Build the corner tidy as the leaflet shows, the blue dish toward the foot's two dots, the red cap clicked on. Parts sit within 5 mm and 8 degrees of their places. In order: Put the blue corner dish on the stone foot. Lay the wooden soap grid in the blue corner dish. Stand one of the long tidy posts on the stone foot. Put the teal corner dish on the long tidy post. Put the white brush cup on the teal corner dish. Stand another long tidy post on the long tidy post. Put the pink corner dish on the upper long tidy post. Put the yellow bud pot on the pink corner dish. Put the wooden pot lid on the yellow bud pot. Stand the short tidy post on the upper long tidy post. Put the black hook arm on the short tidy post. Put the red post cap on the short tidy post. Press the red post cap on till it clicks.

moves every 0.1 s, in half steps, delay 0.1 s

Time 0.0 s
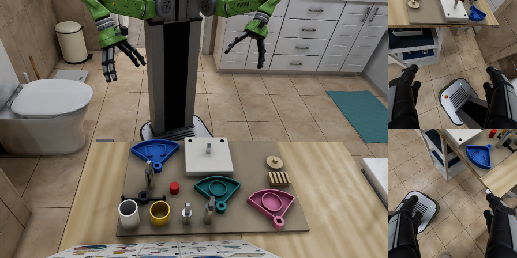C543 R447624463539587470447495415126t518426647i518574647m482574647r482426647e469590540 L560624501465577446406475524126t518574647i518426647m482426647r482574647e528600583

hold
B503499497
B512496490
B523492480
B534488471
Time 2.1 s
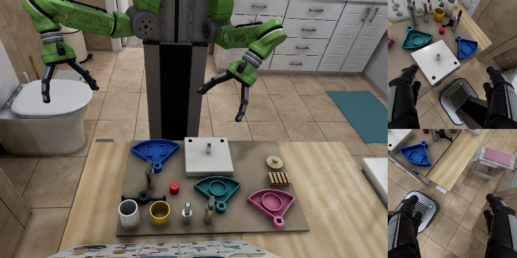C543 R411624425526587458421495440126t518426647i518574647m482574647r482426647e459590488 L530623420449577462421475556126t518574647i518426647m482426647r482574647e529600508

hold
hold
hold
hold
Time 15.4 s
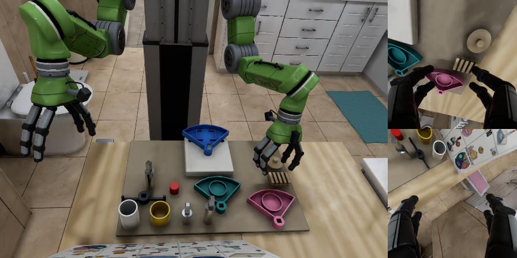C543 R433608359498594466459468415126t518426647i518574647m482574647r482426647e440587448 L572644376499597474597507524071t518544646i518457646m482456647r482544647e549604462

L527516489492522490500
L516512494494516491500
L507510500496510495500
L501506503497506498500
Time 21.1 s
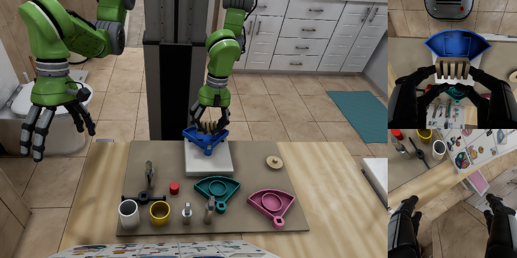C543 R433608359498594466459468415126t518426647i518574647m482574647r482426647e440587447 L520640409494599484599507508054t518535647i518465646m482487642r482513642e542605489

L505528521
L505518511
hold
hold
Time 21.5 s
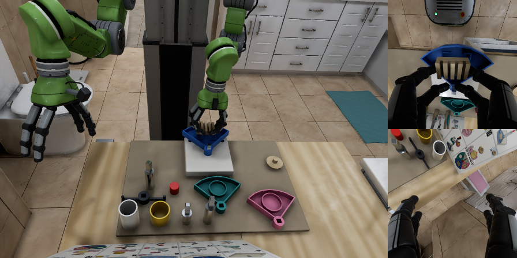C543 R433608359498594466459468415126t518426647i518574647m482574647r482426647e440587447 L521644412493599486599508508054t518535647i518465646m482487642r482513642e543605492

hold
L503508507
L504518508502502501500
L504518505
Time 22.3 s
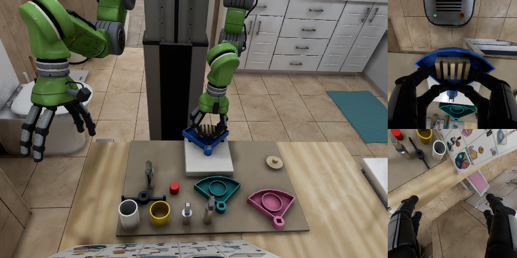C543 R433608359498594466459468415126t518426647i518574647m482574647r482426647e440587447 L522648412493599486599508507054t518535647i518465646m482487642r482513642e543605494

L496504499501502484500
L496504495501502488500
L497502493498500496500
L497502501487500498500
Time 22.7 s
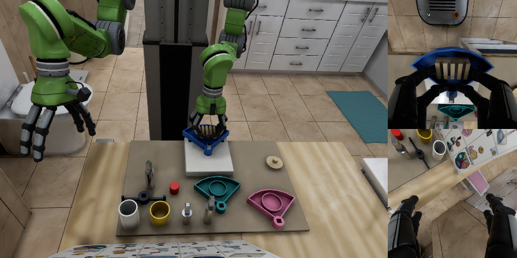C543 R433608359498594466459468415126t518426647i518574647m482574647r482426647e440587447 L522649411501599487600500506054t518535647i518465646m482487642r482513642e543606491

L499502509477500499500
L501502513477500499500
L502502511481500499500
L500502507488500499500
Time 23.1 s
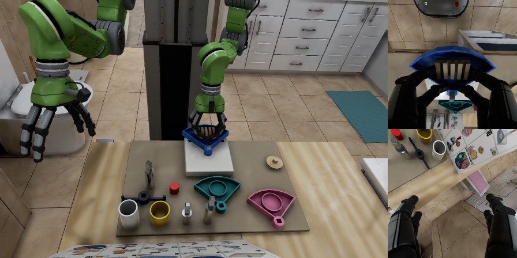C543 R433608359498594466459468415126t518426647i518574647m482574647r482426647e440587447 L521649412502596472600500506054t518535647i518465646m482487642r482513642e547605501

hold
hold
hold
Lt500486497i500519496
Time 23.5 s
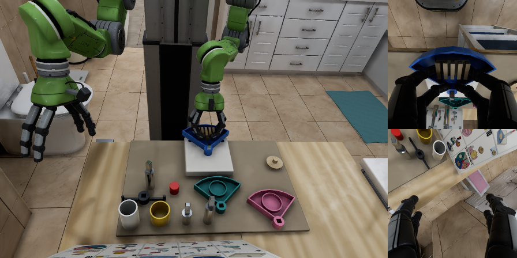C543 R433608359498594466459468415126t518426647i518574647m482574647r482426647e440587447 L521649412502595470600500506054t518535647i518465646m482487642r482513642e547605502

Lt500495499i500506499
Lt500501500i500499500r500501500
Lt500501500i500499500m500498500r500502500
Lt500502500i500499500m500497500r500503500
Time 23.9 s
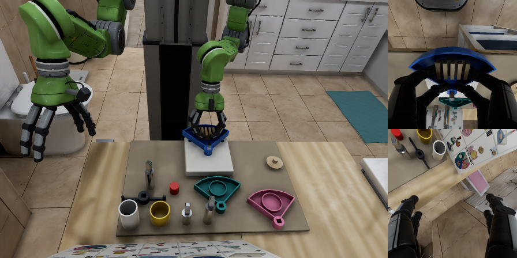C543 R433608359498594466459468415126t518426647i518574647m482574647r482426647e440587447 L521649413502595470600500506058t518537647i518463646m482487642r482514642e547605502

Lt500502500i500498500m500496500r500503500
Lt500506500i500495500m500491502r500509502
Lt500512500i500488500m500478504r500522504
Lt500511500i500490500m500476504r500524504
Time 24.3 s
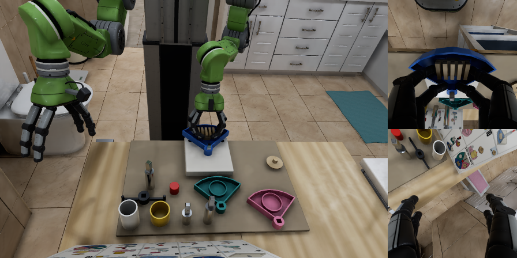C543 R433608359498594466459468415126t518426647i518574647m482574647r482426647e440587447 L521650413502595470600500506068t518542647i518458646m482478644r482522644e547605502

Lt500504500i500495500r500519502
Lt500498500i500501500m500488501r500512501
Lt500495500i500504500m500490501r500511501
Li500504500m500489501r500511501
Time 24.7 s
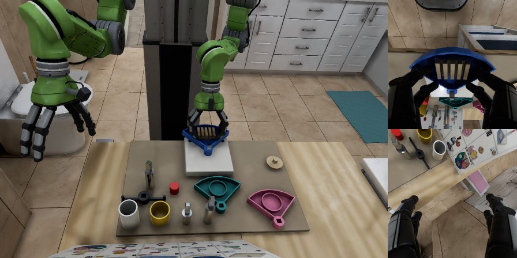C543 R433608359498594466459468415126t518426647i518574647m482574647r482426647e440587447 L521649413502595470600500506075t518546647i518454646m482463646r482537646e547605502

Lm500489501r500511501
Lm500488501r500512501
Lm500490501r500511501
Lm500499500r500507500
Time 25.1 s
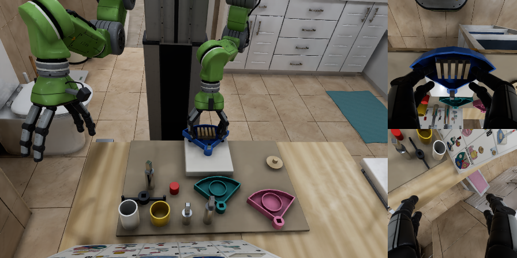C543 R433608359498594466459468415126t518426647i518574647m482574647r482426647e440587447 L521650413502595470600500506071t518544647i518456646m482451647r482549647e547605502

Lm500504500r500497500
Lm500505500r500494500
L501490503m500504500r500494500
L501474503m500503500
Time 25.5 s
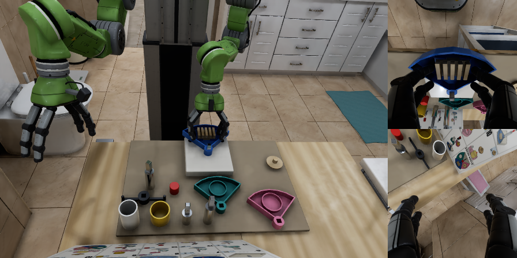C543 R433608359498594466459468415126t518426647i518574647m482574647r482426647e440587447 L521649413502595470600500506071t518543647i518456646m482455647r482545647e547605502

L500464500
L500466500
L502476501
L501488503
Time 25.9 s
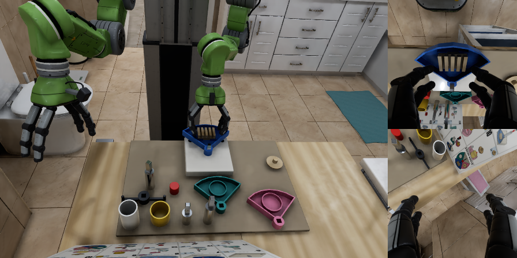C543 R433608359498594466459468415126t518426647i518574647m482574647r482426647e440587447 L521642413502595470600500506071t518544647i518456646m482457647r482543647e547604501

hold
hold
hold
L500482490500502500500t500495500i500506500m500505500r500494500
L501466474500504500500t500489500i500511500m500511500r500489500
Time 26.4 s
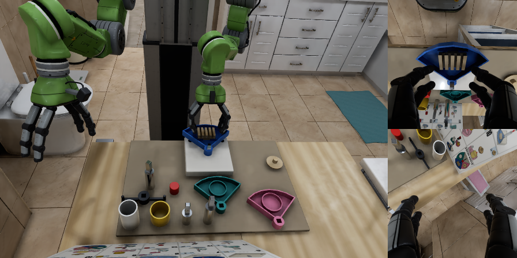C543 R433608359498594466459468415126t518426647i518574647m482574647r482426647e440587447 L521641412502595470600500506069t518543647i518457646m482457647r482543647e546604499

L499462448500506500500t500488500i500512500m500512500r500488500
L498464426500508500500t500489500i500511500m500511500r500489500
L498466408500510500500t500496499i500506499m500506499r500494499
L499468402500512500500t500499500i500501500m500502500r500498500
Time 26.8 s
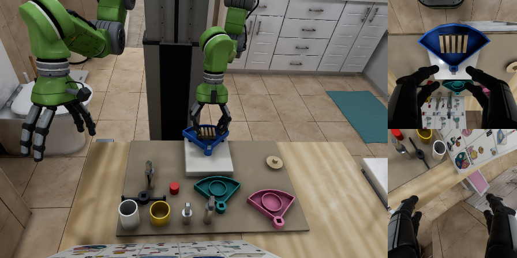C543 R433608359498594466459468415126t518426647i518574647m482574647r482426647e440587447 L521634399500595470600500501045t518530647i518469646m482469647r482531647e540605483

L499472402500512500500t500498500i500502500m500502500r500498500
L499476402498510499500t500493499i500509499m500509498r500491498
L498478401497510501500t500499500i500501500m500502500r500498500
L498480401497512501500t500496499i500505499m500506499r500494499
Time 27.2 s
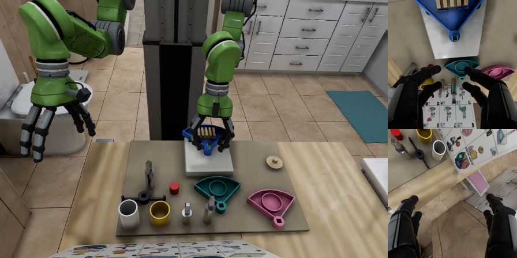C543 R433608359498594466459468415126t518426647i518574647m482574647r482426647e440587448 L521628375497596471600500491034t518526646i518475646m482475646r482524645e536601462

L499482400497512501500t500502501i500497501m500497501r500504501
L499484400497510501500r500503501
L498488401497510501500
L499492407497510501500
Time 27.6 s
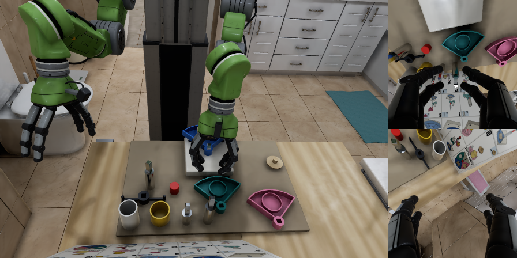C543 R433608359498594466459468415126t518426647i518574647m482574647r482426647e440587448 L520625352495595471599500483038t518527647i518473647m482473646r482527647e534593442

L498498426497508501500m500499500
L499502448498506499500
L500506471
L500508486496502499500
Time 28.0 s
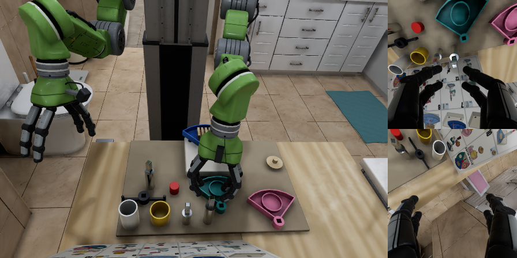C543 R433608359498594466459468415126t518426647i518574647m482574647r482426647e440587448 L520625340494596471598500478039t518528647i518472647m482472646r482528647e534586431

L501506496
hold
L501500503
hold
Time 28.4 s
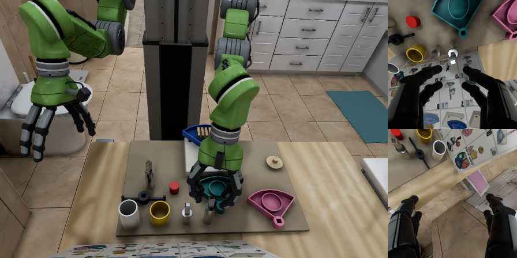C543 R433608359498594466459468415126t518426647i518574647m482574647r482426647e440587448 L520626338494595470598500478039t518528647i518472647m482472646r482528647e534587432

hold
hold
L501516503
L502536504
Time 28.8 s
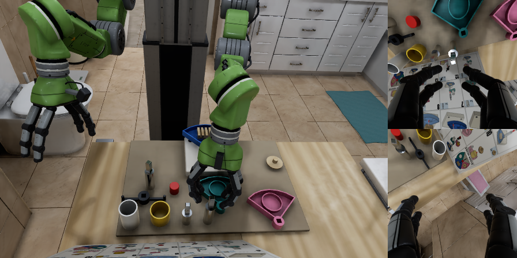C543 R433608359498594466459468415126t518426647i518574647m482574647r482426647e440587448 L520628338493595470598500478039t518528647i518472647m482472646r482528647e534587432

L502556504502500501500
L502566501
L502562501
L502548504
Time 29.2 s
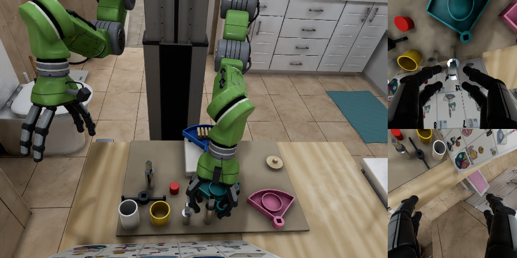C543 R433608359498594466459468415126t518426647i518574647m482574647r482426647e440587448 L520642338493595471598501478039t518528647i518472647m482472646r482528647e534589433

L501530503
L501518503
hold
L501502503
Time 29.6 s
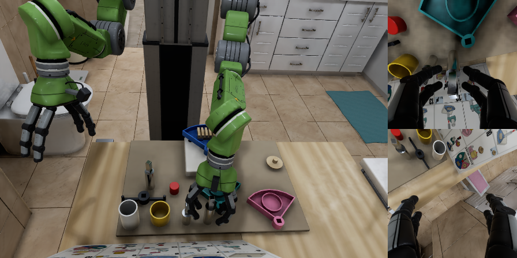C543 R433608359498594466459468415126t518426647i518574647m482574647r482426647e440587448 L520646339493595471598500478039t518528647i518472647m482472646r482528647e534590434

L501498503
hold
Lt500497500i500503500m500503500r500497500
Lt500491500i500508500m500508500r500491500
Lt500488500i500512500m500512500r500488500
